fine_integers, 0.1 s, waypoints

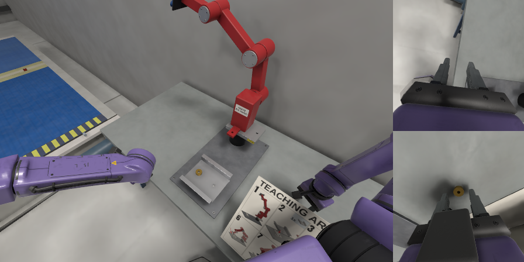R 228 -496 46, 0 0 -100, -100 -7 0, 50. L 502 75 166, 50 13 -86, 50 -85 16, 42. Base. Head -18 48. Camera 125 -25 747, 64 -21 -74, -31 -95 0
22773,-49618,4569,-22962,21368,31,5012,50235,7536,16566,28928,8566,8326,4179,0,0,0,-3150,8370

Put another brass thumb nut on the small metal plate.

22798,-49629,4347,-22801,21546,37,5012,50257,7523,16555,28936,8389,8376,4179,-38,3,10,-3122,8373
